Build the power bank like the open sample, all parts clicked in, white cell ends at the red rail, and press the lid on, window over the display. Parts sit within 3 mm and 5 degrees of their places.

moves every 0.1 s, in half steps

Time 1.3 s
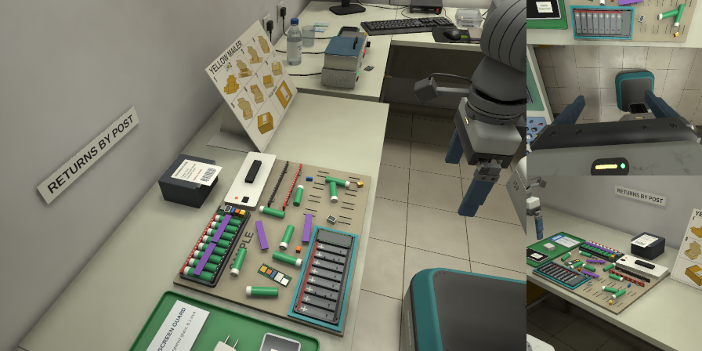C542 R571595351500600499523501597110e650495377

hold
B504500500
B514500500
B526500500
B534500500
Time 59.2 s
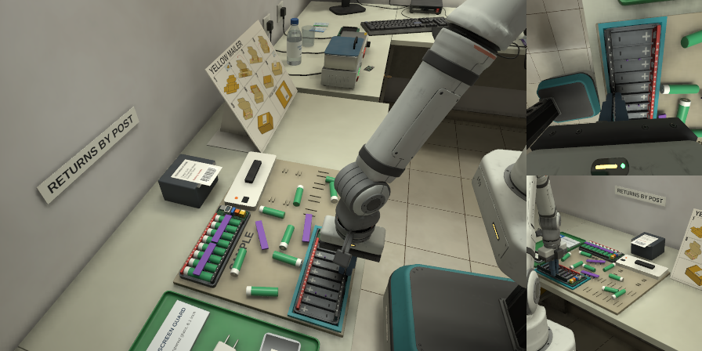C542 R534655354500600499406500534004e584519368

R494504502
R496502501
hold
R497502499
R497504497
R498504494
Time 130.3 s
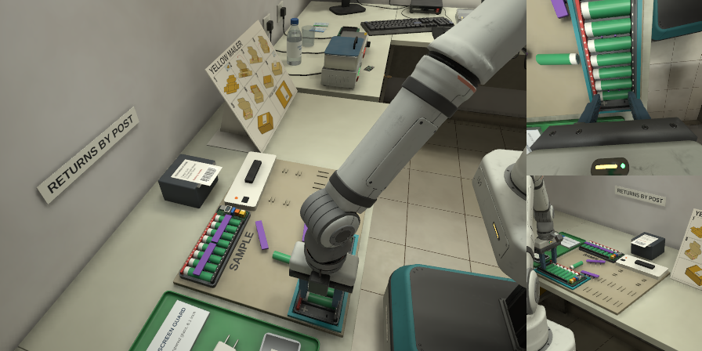C542 R518656339500600499594500466050e578528361

R501480502
R497478505
R488482521
R477484539500502500519
R465488562500506500500
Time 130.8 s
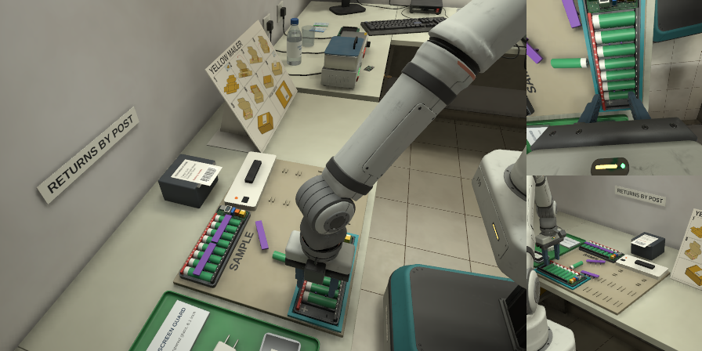C542 R516651343500600499594500466050e579526364

R456494577502508499500
R455498582502508499500
R459500574500506500500
R469500554
R479500534501502502500
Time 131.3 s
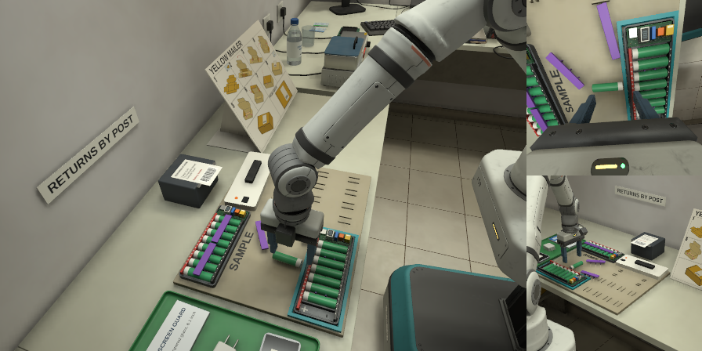C542 R506650362500600499592500460069e574528374

R490500516501502502500
R498500507
hold
R500500500
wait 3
R500508500
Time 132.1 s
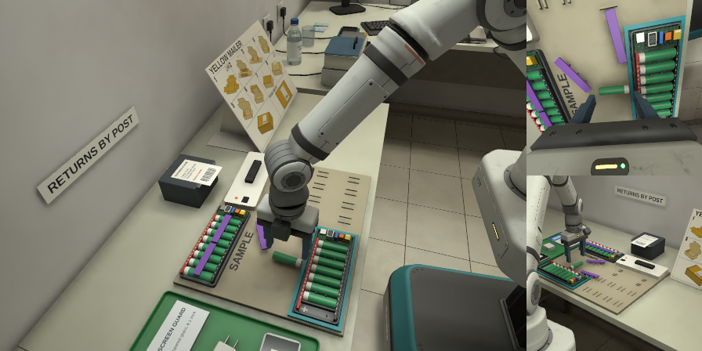C542 R505650364499600499591500459069e573529375

R498518501
R498528501
R499530503
R501522502
R500514500
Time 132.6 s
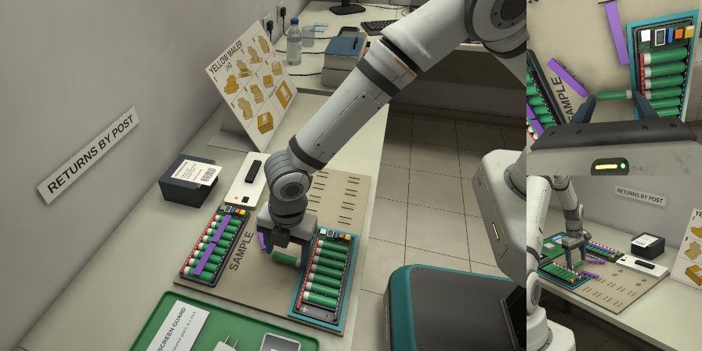C542 R504656364499600499591500459069e570532374

hold
R500502500500500500486
hold
hold
hold
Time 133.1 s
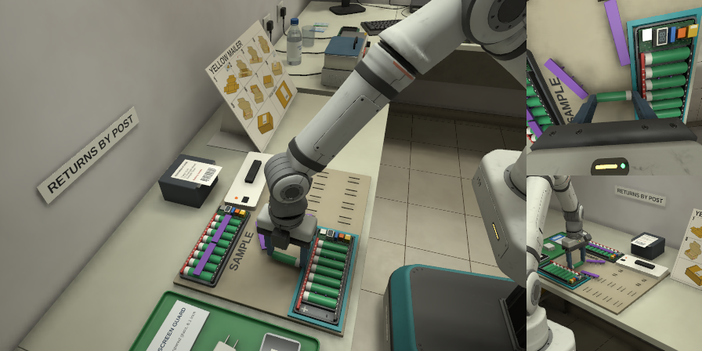C542 R504657364499600499591500459064e570533374

R502498499
R502490499
R501480497
R501468497500492500500
R502462493499480498500
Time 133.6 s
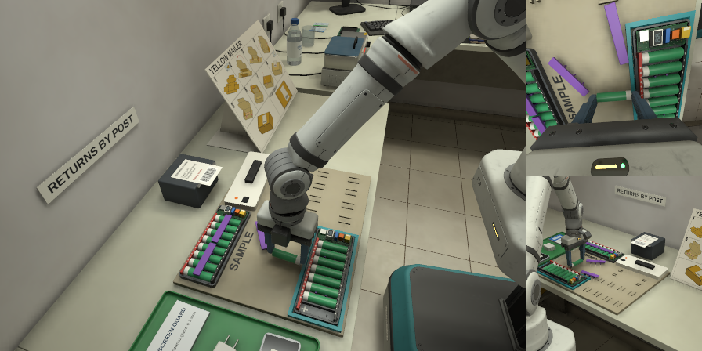C542 R505654364499600499592500461064e572530374

R508462485499452498500
R511468475501426497500
R516480470501408497500
R515492468501398496500
R517498467501394496500
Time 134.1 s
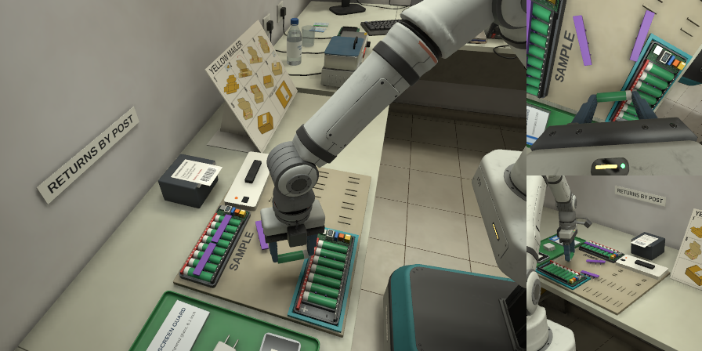C542 R507647358501600500596499526064e575527371

R516500465501394497500
R516500465501394497500
R514500466501394497500
R512500467501394497500
R512498467504394499500
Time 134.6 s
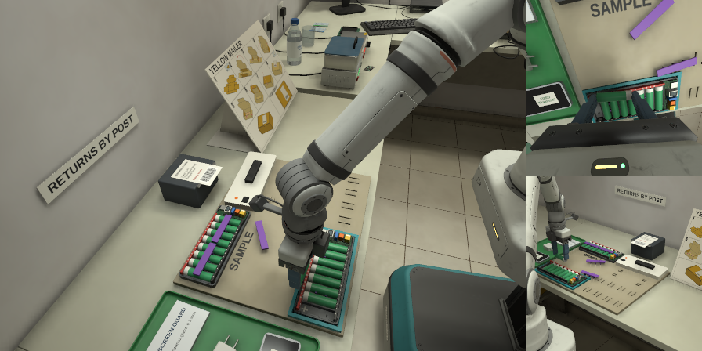C542 R511647349501600504534496594064e577526366

R514498466504394501500
R514500466503394501500
R514500466502394499500
R512498467503394501500
R512498467503398501500
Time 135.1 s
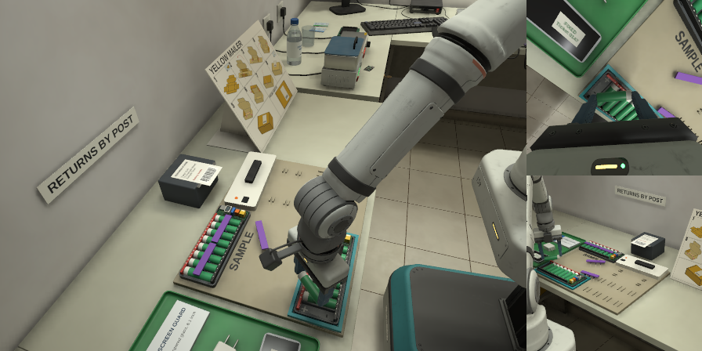C542 R514647340495600505443493582064e581525361

R513500469503406501500
R509500474501424502500
R505500482501446502500
R505504490500470500500
R503510495500488500500
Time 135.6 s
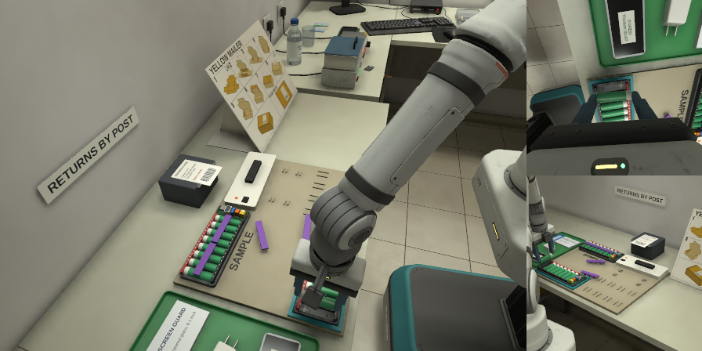C542 R517648334491600503407491535064e583524358

R500514500500496500500
R501514502
R501510502
R500506500
hold
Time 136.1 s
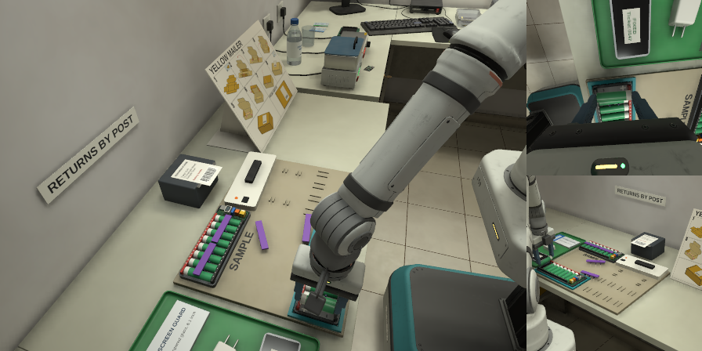C542 R517651334491600503406491534064e581525358

hold
hold
R500504500
R500508500
R502510499
R504508499
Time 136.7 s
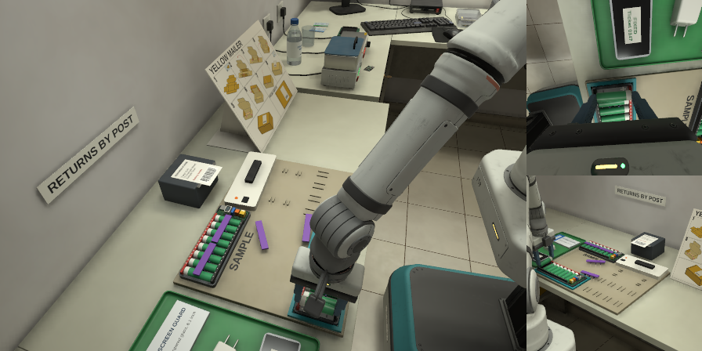C542 R517652334491600503406491534064e581526358

R504510499499500496500
R501512497497500490500
R498514501496500489500
R498512501496500489500
R500506500496500493500
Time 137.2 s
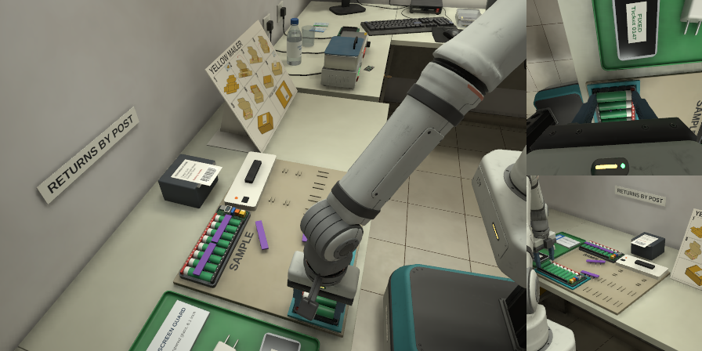C542 R517655334498600500406498534064e578529358

R501504502499500496510
R501500502500500500505
hold
hold
hold
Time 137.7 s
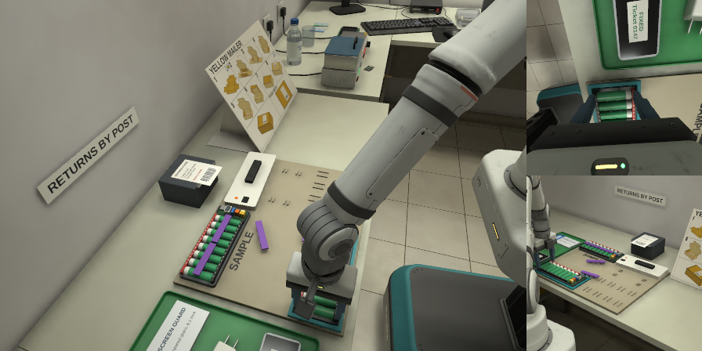C542 R517656334500600500406500534069e577530358

R499494498
R500490500500500500481
R500492500
hold
hold
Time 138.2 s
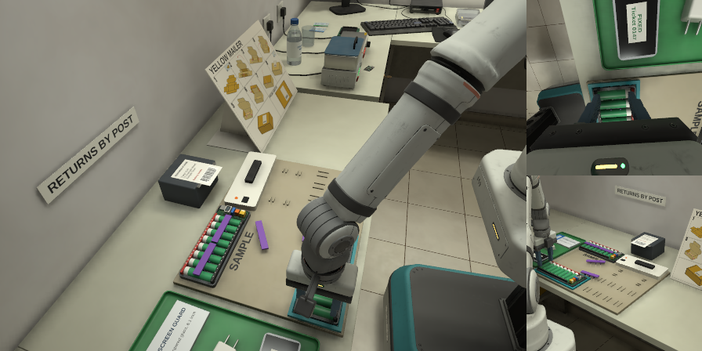C542 R517654334500600500406500534050e578529358

R500502500
R500508500
R500514500
R500516500
R500516500
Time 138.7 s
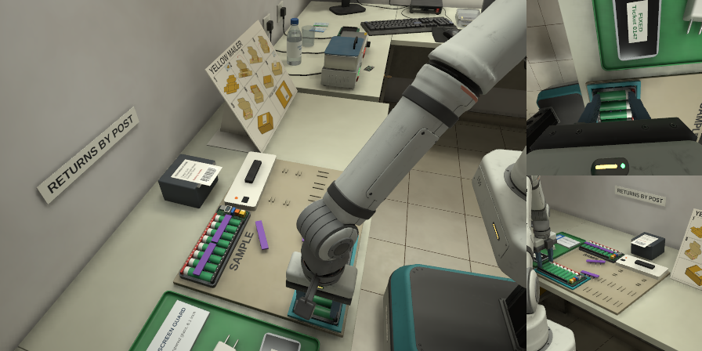C542 R517656334500600499406500534050e577530358

hold
R500518500
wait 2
R500502500
R500488500
R501480502
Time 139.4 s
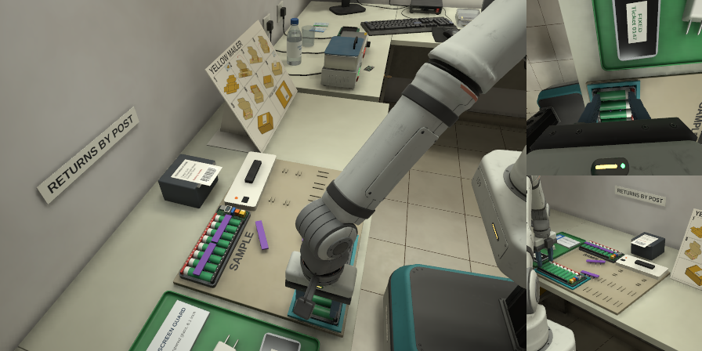C542 R517654334500600500406500534050e577529358

R498478507
R488482523500492500500
R476484541500486500474
R463486567500478500500
R452494587500472500500
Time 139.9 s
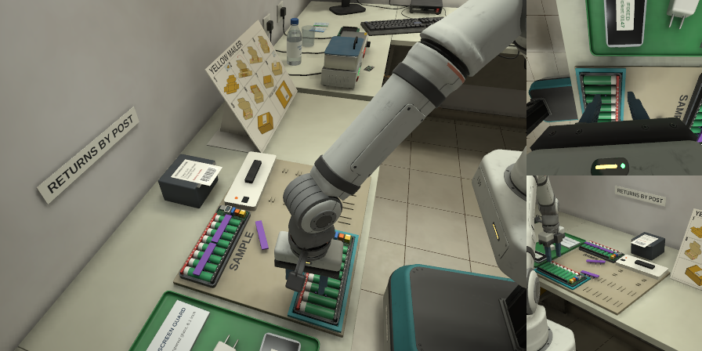C542 R511650344500600499403500522043e577528363

R445500597500468500500
R443500598500468500500
R445500597500468500500
R447500597500468500500
R451500589501470502500
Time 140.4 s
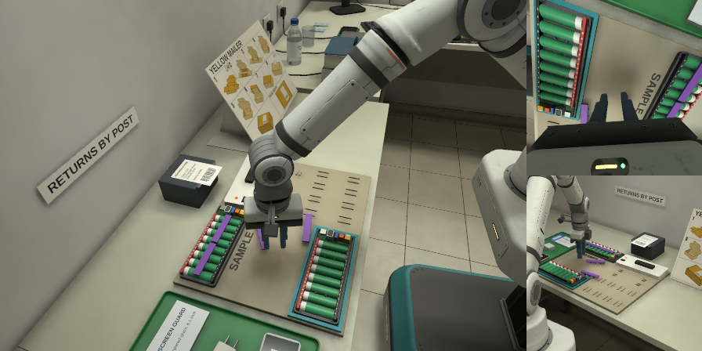C542 R497650370500600499400500494024e570532377

R456500579503474501500
R468498558503482501500
R479500538500488500500
R489498518
R496500508500498500500
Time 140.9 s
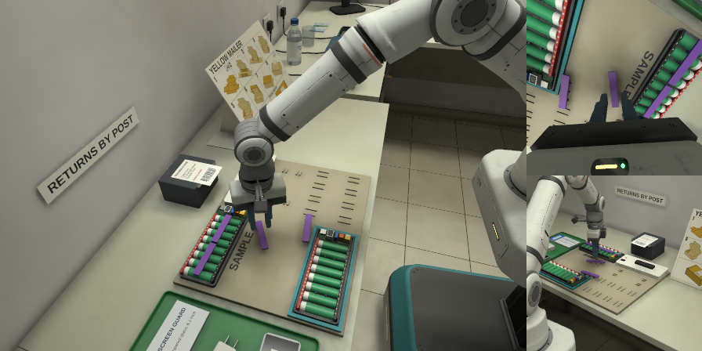C542 R490650381500600499402500481024e566536384

hold
hold
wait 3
R502510499
R503522497
R501532497
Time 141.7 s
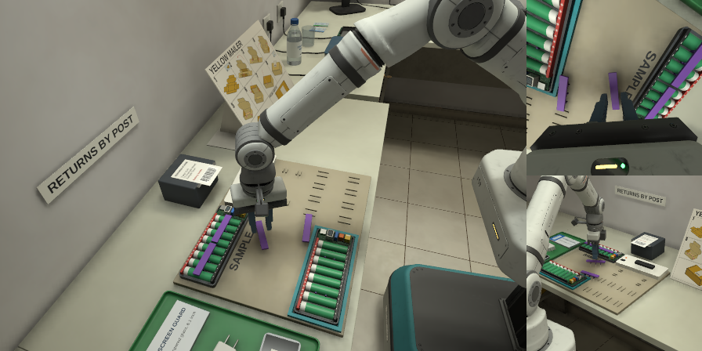C542 R491653381500600499402500481024e565537384

R500532500
R501526502
R502516499
hold
R500500500500500500484
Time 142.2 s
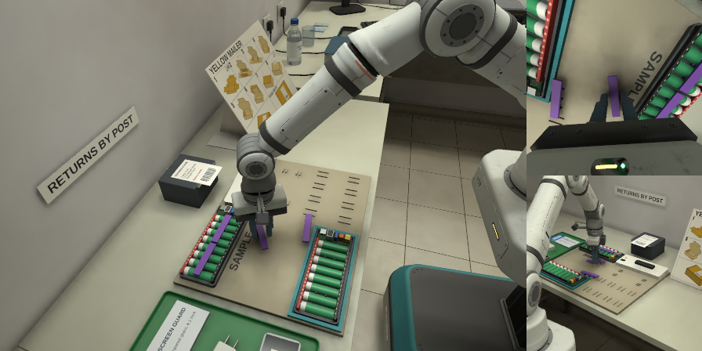C542 R491658381500600499402500481024e563540384

hold
hold
hold
R500498500
R500492500
R502482499
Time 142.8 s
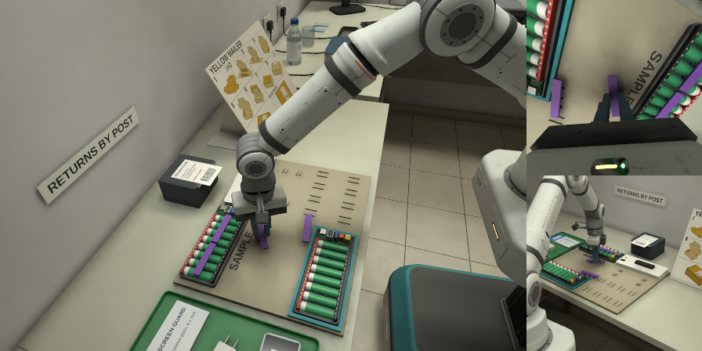C542 R491658381500600499402500481015e564540384

R509468495501504502500
R520460489501508502500
R547460476499518503500
R572468464499530504500
R594480453500538506500
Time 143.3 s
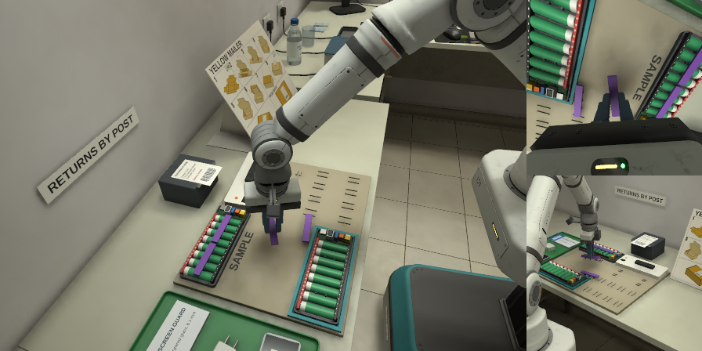C542 R497650378498600499400498490015e572529381

R601492449501542508500
R599500449500542506500
R592500454500540506500
R574500463501532504500
R553502475501522504500
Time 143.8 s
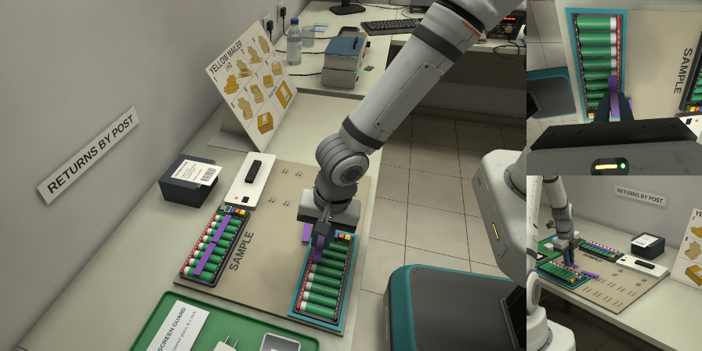C542 R524648364491600502405490528015e586516374

R529508486501512502500
R513514494
R504518499499502498500
R500520500
R498514501
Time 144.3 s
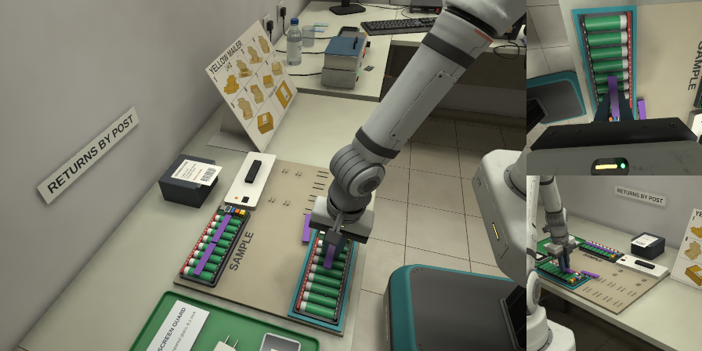C542 R528652362491600503406490534015e586517372

R500508500
R500502500
hold
hold
R500504500
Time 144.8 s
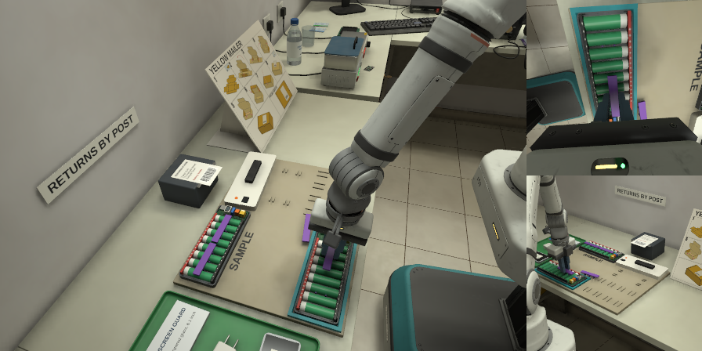C542 R527653362490600503406490534015e585518372

R502508499
R504508499
R506506498
R502504499498500494500
R500504500496500489500
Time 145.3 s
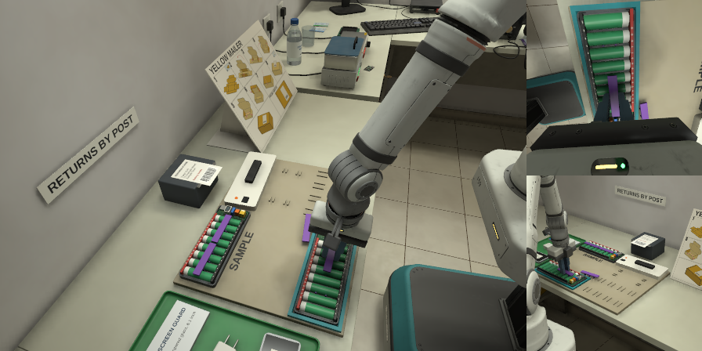C542 R528654362493600502406493534015e584518372

R500508500496500487500
R500508500494500489500
R500510500
R500512500499500498500
hold
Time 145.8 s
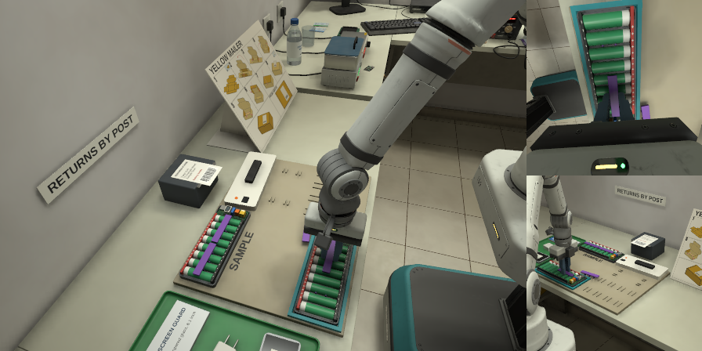C542 R527655362499600499406499534015e581521373

hold
hold
R502506499
R502500499500500500510
R502500499500500500505
hold
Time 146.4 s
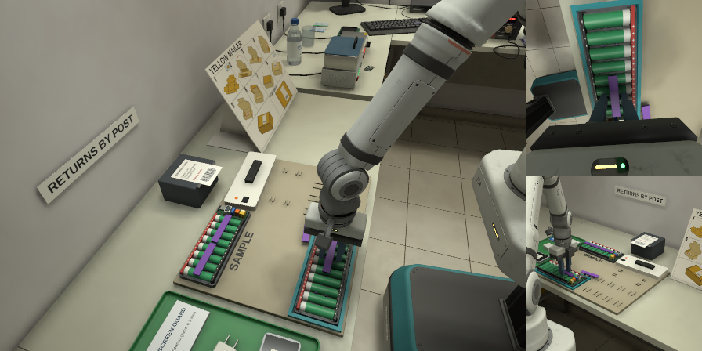C542 R528655362499600499406500534024e581521373

hold
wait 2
R500498500
R500492500
R501486502
R497480511500498500500
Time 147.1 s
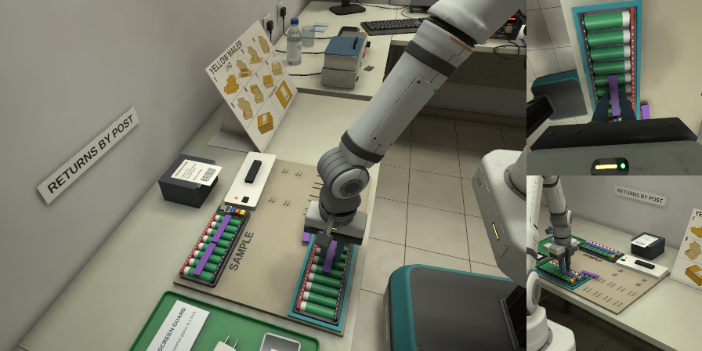C542 R528654362499600499406499534020e582520373

R493478525500496500500
R483482558500492500500
R474490588500488500504
R469496605500486500500
R469500600500486500500
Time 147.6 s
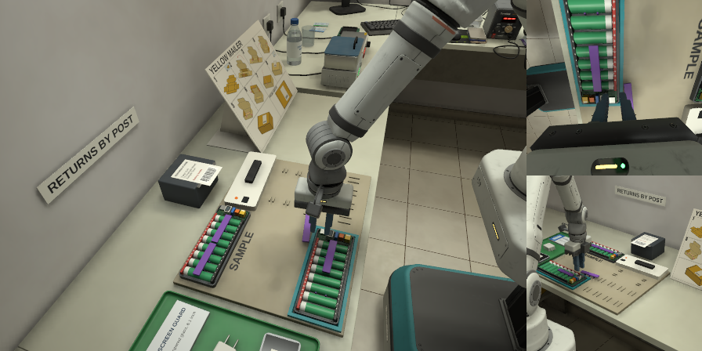C542 R523650379499600499404500526020e582519383

R477500579502488499500
R486500553502492499500
R491500526
R497500509
R499500503
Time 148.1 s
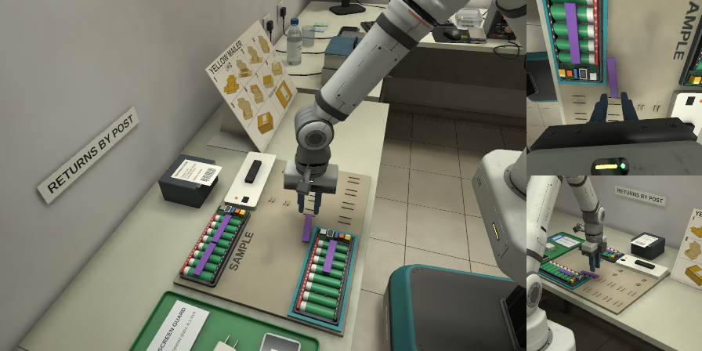C542 R519650391500600499402500520024e580520389

hold
hold
R501510502
R503520501
R503530501
R501532502
